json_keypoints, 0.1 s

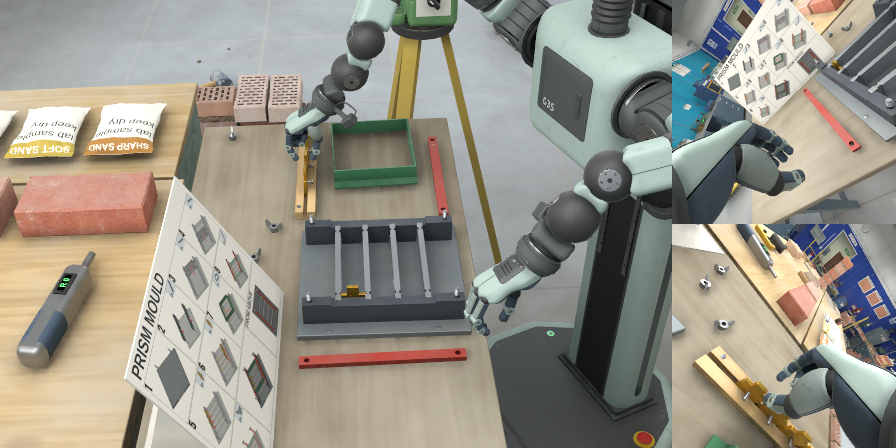R 528 -268 90, -1 -2 -100, 91 -41 0, 11, tips 12 23 105, 13 56 105, 6 36 62, -8 34 55. L 466 330 148, 1 0 -100, -98 19 -1, 22, tips 13 -22 105, 17 -57 105, 3 -56 105, -11 -57 102. Base. Camera 996 1094 1065, -28 -73 -63, -92 40 -5
{"right": {"points": [528.9, -265.9, 209.5, 514.0, -261.6, 89.6, 542.1, -274.2, 89.6], "thumb": [12.5, 22.9, 104.8], "index": [12.8, 56.3, 105.3], "middle": [5.5, 36.4, 62.1], "ring": [-8.4, 33.5, 55.1]}, "left": {"points": [465.5, 329.9, 268.2, 446.0, 333.6, 148.0, 486.9, 325.8, 148.3], "thumb": [12.6, -22.3, 104.6], "index": [17.4, -56.8, 105.4], "middle": [3.4, -56.4, 105.4], "ring": [-10.8, -57.2, 102.2]}, "base": [0.0, 0.0, 0.000]}

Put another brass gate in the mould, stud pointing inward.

{"right": {"points": [528.9, -264.9, 200.6, 514.0, -260.7, 80.6, 541.9, -273.1, 80.6], "thumb": [12.6, 23.0, 104.9], "index": [12.4, 56.0, 105.2], "middle": [5.5, 36.5, 61.9], "ring": [-8.4, 33.9, 54.7]}, "left": {"points": [465.6, 329.7, 268.2, 446.2, 333.4, 148.0, 486.9, 325.6, 148.3], "thumb": [12.4, -22.3, 104.6], "middle": [3.2, -56.0, 105.4], "ring": [-10.8, -57.1, 102.2]}}
